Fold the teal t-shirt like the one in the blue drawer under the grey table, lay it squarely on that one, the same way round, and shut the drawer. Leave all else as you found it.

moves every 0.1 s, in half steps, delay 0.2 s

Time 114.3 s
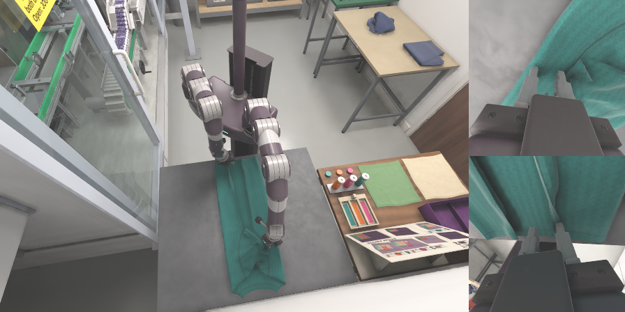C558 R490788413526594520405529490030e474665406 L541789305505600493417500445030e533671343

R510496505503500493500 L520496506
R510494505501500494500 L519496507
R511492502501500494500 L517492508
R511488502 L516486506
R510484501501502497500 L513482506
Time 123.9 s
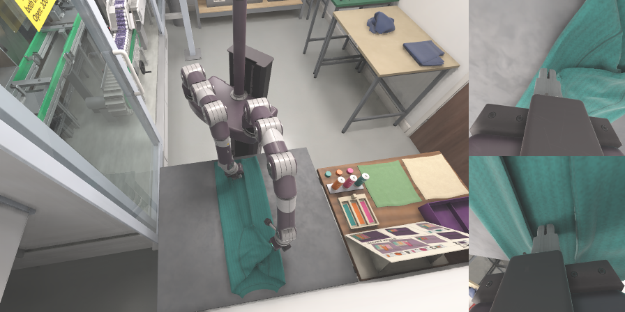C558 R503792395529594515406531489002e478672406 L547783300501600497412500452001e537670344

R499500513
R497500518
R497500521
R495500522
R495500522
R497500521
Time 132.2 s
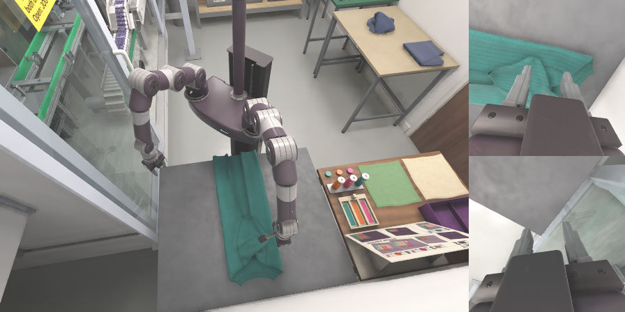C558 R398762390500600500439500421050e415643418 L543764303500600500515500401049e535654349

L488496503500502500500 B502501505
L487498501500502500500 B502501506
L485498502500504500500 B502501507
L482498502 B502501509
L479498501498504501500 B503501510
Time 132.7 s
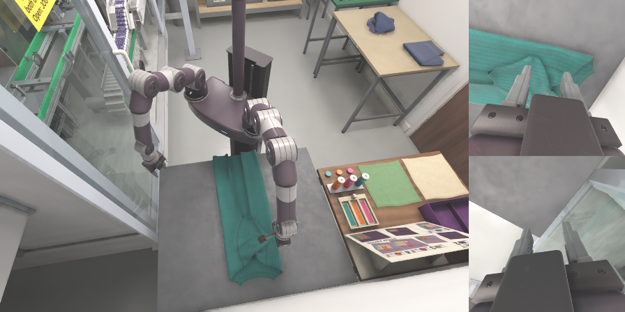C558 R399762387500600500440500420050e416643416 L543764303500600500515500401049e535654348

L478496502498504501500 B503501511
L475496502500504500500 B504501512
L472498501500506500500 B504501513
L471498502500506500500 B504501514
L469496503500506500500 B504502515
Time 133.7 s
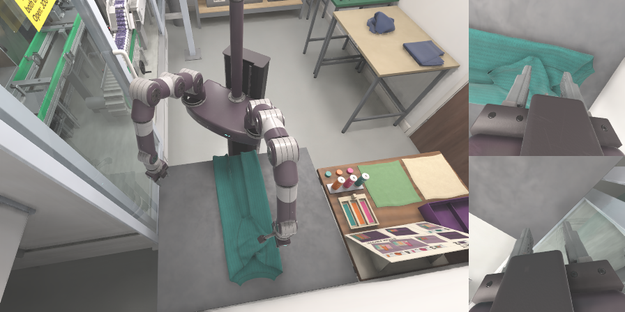C558 R406762374500600500448500414050e420643404 L543764303501600500515500401049e536653348

L459498502499508503500 B506502520
L457498503501508502500 B506502520
L456498502500508500500 B507502521
L453496501500508500500 B507503522
L453496501500510500500 B507503522
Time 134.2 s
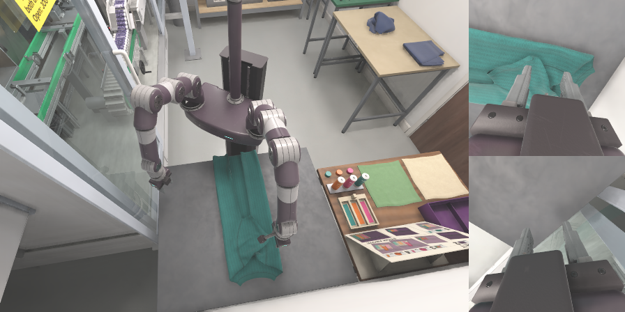C558 R412762364500600500455500411050e423643395 L543764303500600500515500401049e537652347

L453498501500510500500 B507503523
L452498502500510500500 B507502524
L449498502498510501500 B507503524
L449498502498510501500 B507503524
L451498501500510500500 B507503525
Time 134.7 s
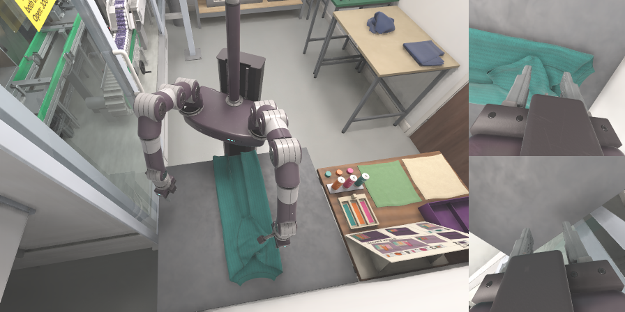C558 R419762354500600500463500407050e428643385 L542764303501600500514500401049e538652346

L449498502501510502500 B507502525
L449496502501510502500 B508503525
L447496503500510500500 B508503525
L449498502498510501500 B508503525
L449498502498510501500 B507503525
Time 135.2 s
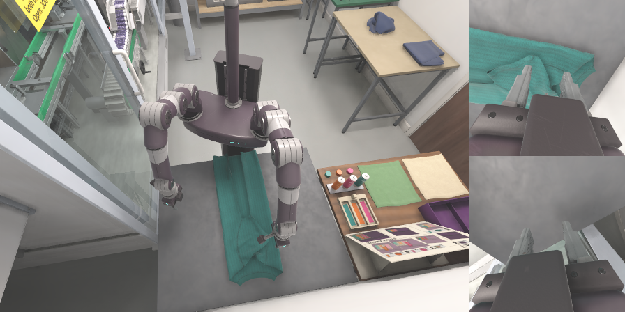C558 R429762343500600500472500404050e435643375 L543764303500600500514500401049e539651346

L449498502500510500500 B507503525
L447498503500510500500 B508503526
L449498502500510500500 B508502525
L451498501501510502500 B507502524
L449498502501510502500 B507503525
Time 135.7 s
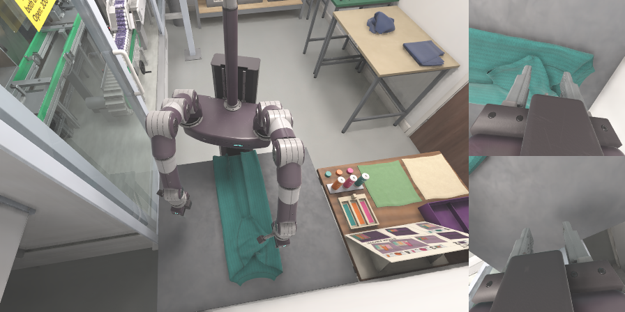C558 R439761333500600500481500402050e442643365 L543764303501600500514500401049e540651345

L449496502498510501500 B507503524
L453498501498510501500 B507503523
L453498501500508500500 B507503523
L452498502500508500500 B507503523
L453498501500510500500 B507502522
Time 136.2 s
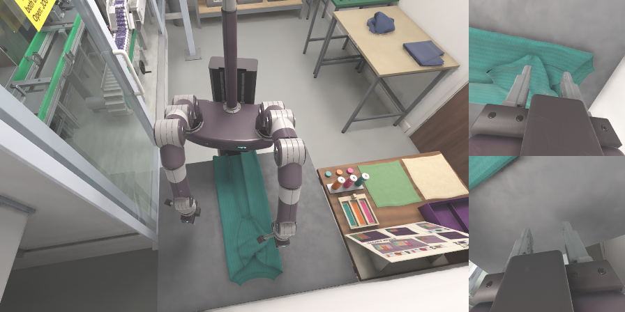C558 R450762325500600500490500400050e450643357 L542764303500600500514500401049e541651345

L456498502500510500500 B507502522
L458498501501508502500 B506502521
L458498501499508503500 B506502520
L461498501498508501500 B506502520
L463498502500508500500 B506502519
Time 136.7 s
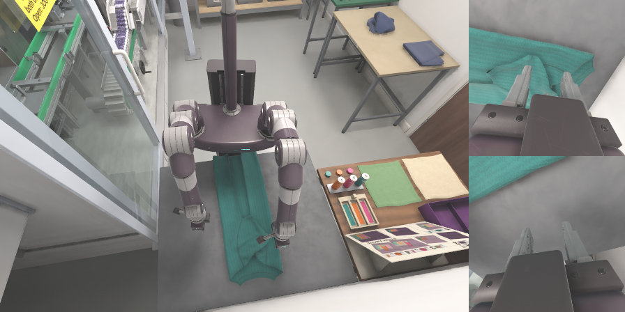C558 R460762318500600500498500400050e457643350 L542764302500600501514501401049e542651345

L463498502500506500500 B506502518
L465498501500506500500 B505502517
L465498501500506500500 B505502516
L468498501500506500500 B505502516
L471498502500506500500 B504502515
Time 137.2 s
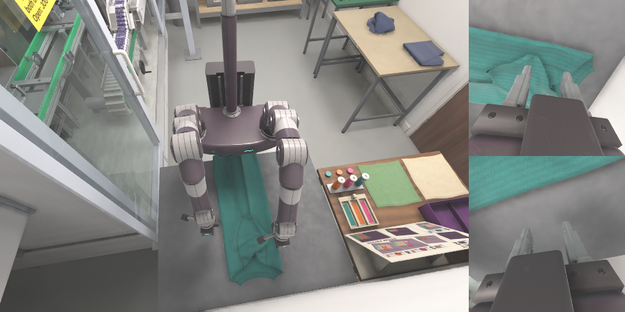C558 R469762313500600500505500400050e464643345 L542764302500600500514500401049e542651346

L473498503498506501500 B504502513
L475498502498506501500 B504501512
L477498501 B503501511
L479498501500504500500 B503501510
L481498503500504500500 B503501509
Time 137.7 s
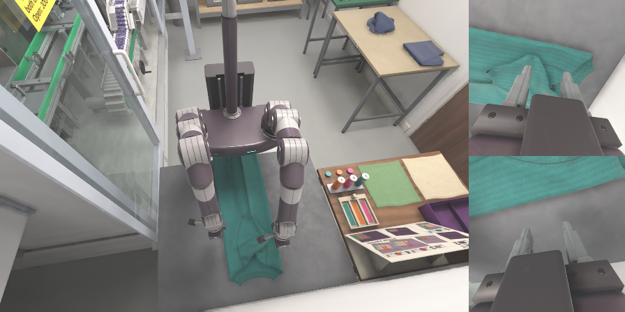C558 R476762309500600500510500401050e469643342 L542764302500600500514500401049e543651346

L485498502 B502501508
L487498501500502500500 B502501507
L489498502 B502501506
L491498501500502500500 B501500505
L494498502
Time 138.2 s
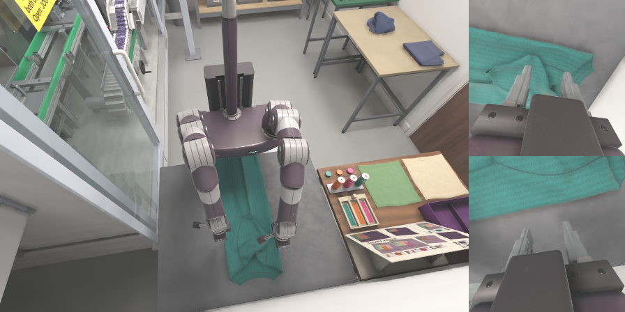C558 R481762307500600500514500401050e472643340 L543764302500600500515500401049e544652346

L494498502500502500500 B501500502
hold
hold
L501498502
hold
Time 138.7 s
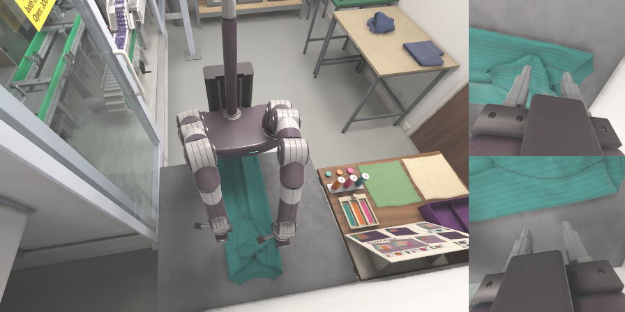C558 R481762307500600500514500401050e473643339 L542764302500600500514500401049e544652346

hold
hold
hold
R509516477500500500497 L501514487
R519534452 L502530473
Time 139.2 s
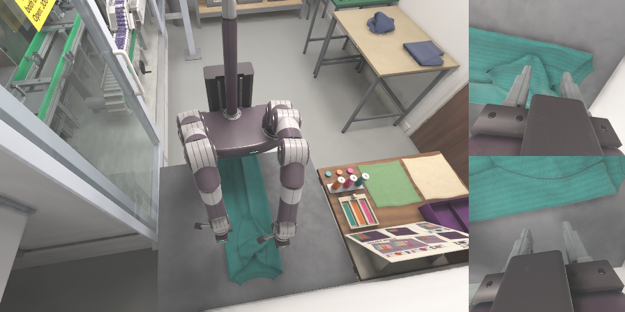C558 R481762307500600500514500401050e473643339 L542764302500600500514500401049e544652346

R522542438 L502538466
R522542438 L503538463
R522542441 L502536466
R521540444 L501536468
R521540444 L501536468498498501500
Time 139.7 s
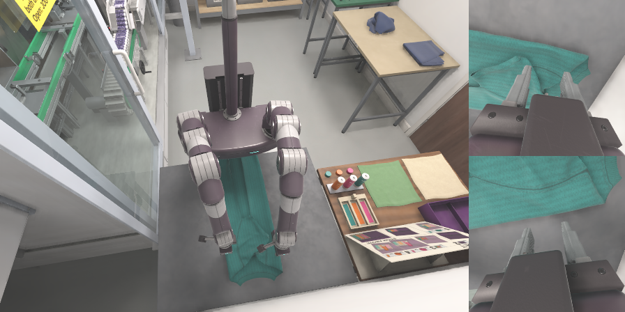C558 R486771293499600501514501401047e476659332 L543773294500600501514501401049e544665341

R522540441496498498500 L502536466
R524542440 L502536466
R521538444 L501534468
R513522468 L501520483
hold
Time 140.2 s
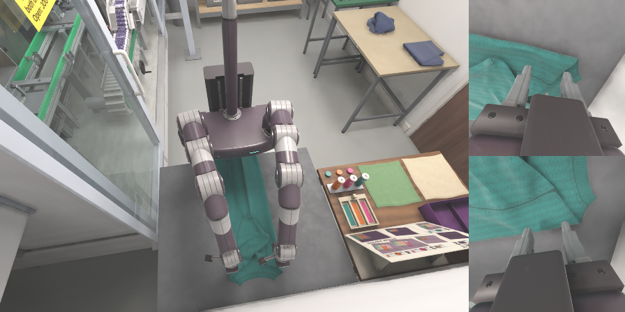C558 R492782277500600501515501401047e477682328 L543783284500600501515501401049e544682338

R501498502
L499496503
R498498501500500500500
hold
hold
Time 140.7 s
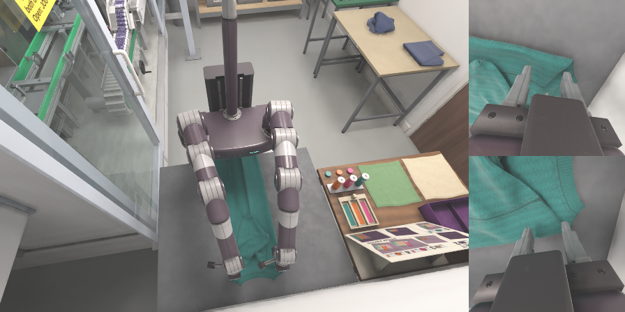C558 R493784275500600500515500401047e477685328 L544784283500600500515500401049e544684338

hold
hold
R502496503
R503496505 L500496504
hold
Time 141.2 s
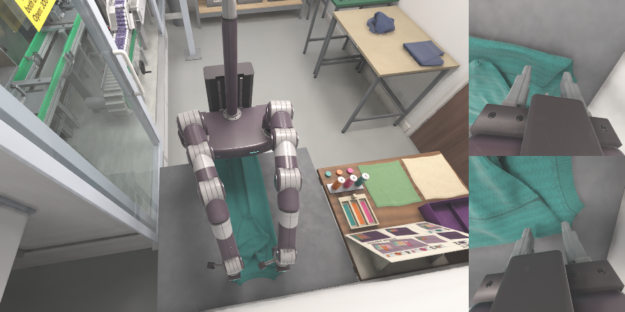C558 R493784274500600500515500401047e477685328 L544784283500600500515500401049e544684338

L500498504
hold
hold
R498506504 L500506504
R496514505 L502516506
R496520505 L502520506
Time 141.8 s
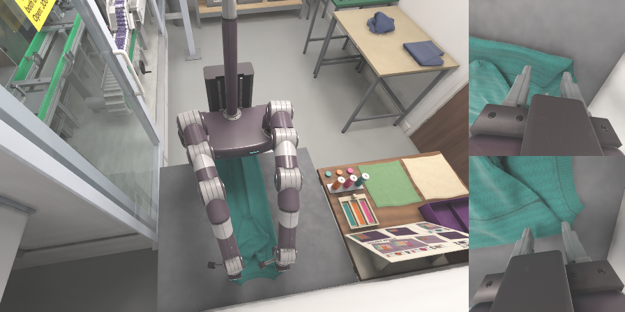C558 R493785275500600500515500401047e477686328 L544785283500600500515500401049e545684338

R496520505 L500518507
R496518505 L500518507
R496516505 L502516506
R498510504 L500510504
L500504504500500500497
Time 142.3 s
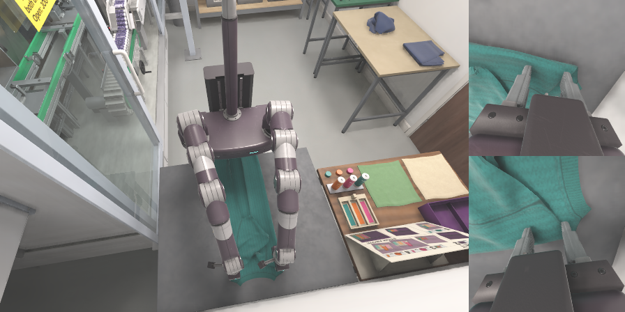C558 R492791275500600500515500401047e477690328 L544791284500600500515500401049e545688338

L499498503500500500508
hold
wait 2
R499500503 L499500503
R499502503 L499502503
R498504504 L499502503
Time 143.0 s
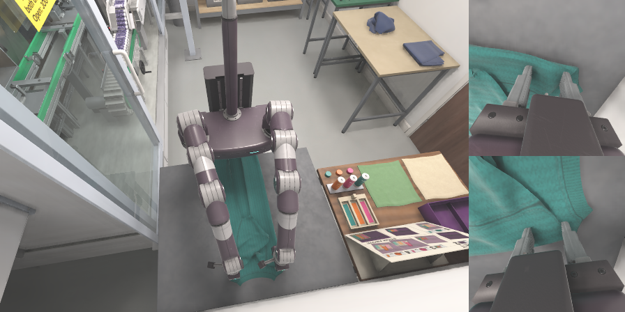C558 R492791275500600500515500401047e477691328 L544791284500600501515501401047e545689338

R498504504 L499504503
R499504503 L499504503
R499506503 L499504503
L499504503
hold
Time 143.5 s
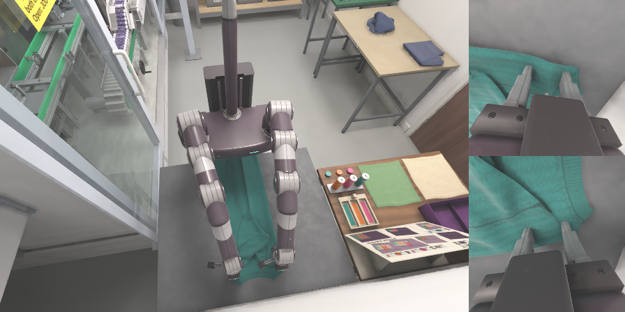C558 R492793275500600500515500401047e477693328 L544793284500600500515500401047e545691338

L501502502
R499504503
L499502503
L499504503
hold
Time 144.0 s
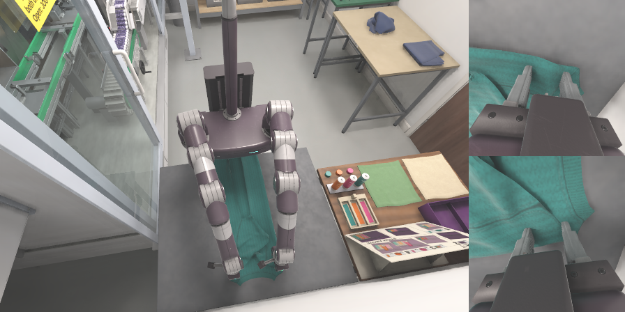C558 R492793275500600500515500401047e477693328 L544793284500600500515500401047e545692338

hold
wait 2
R499504506500500500490 L499502506498500501490
R499504513500500500490 L499502513498500501490
R498504515500500500496 L500504514500500500496
hold
